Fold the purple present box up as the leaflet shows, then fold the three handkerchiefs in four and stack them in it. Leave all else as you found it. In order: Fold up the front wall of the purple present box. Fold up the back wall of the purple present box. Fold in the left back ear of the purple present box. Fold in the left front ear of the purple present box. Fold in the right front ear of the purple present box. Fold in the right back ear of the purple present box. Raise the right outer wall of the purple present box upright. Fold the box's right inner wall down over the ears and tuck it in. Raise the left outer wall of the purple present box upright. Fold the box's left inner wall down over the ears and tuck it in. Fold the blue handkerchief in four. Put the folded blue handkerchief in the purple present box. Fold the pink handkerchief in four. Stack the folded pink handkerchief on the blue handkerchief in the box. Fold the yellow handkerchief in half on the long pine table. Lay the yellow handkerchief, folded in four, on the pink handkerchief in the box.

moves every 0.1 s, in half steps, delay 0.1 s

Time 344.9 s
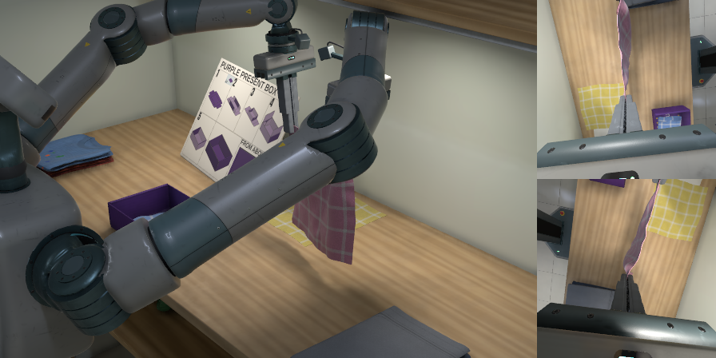C524 R535671643490599507576503565002e521625558 L508670688507599492420501440002e418616695

hold
hold
hold
hold
hold
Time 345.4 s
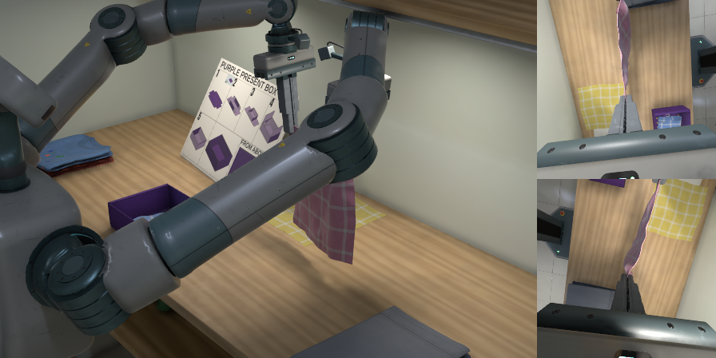C524 R535671643490599507576503565002e521625558 L508670688507599492420501440002e418616695

hold
hold
R496508494502506496500 L485510493
R491518491502512494500 L475522486
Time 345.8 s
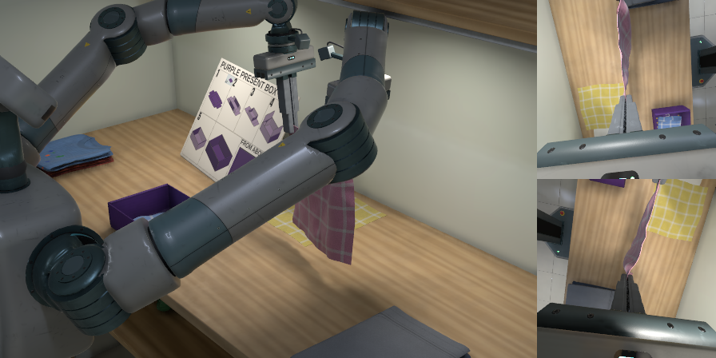C524 R535671643490599507576503565002e521625558 L508670688507599492420501440002e418616695

R491532487502512494500 L465536480498500500500
R487540485 L460544477
R485544481 L458546475
R478542477 L458544473
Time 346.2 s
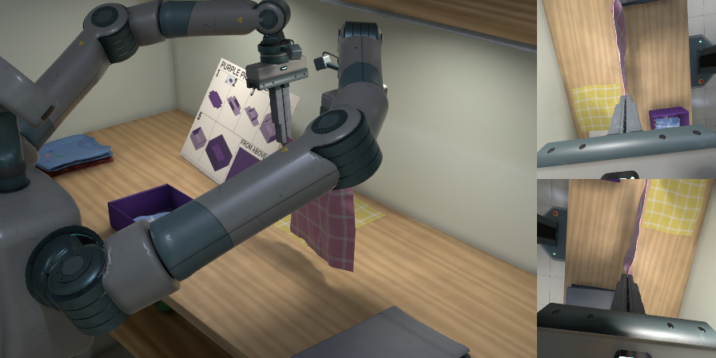C524 R534676641494599508580500560002e523626554 L503676685507599492420501440002e414616698

R466538466 L454538467
R453534459 L447534461
R442536450 L439536456e465494520
R438540446 L435540452
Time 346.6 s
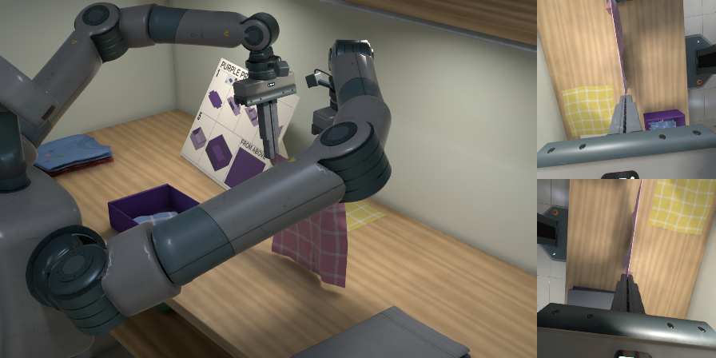C524 R529683636494599508580500560002e525628548 L496683680507599492420501440002e408616703

R434548444 L430548449
R432556444e511516449 L430556449
R430564447 L428564449
R430572449 L428572449
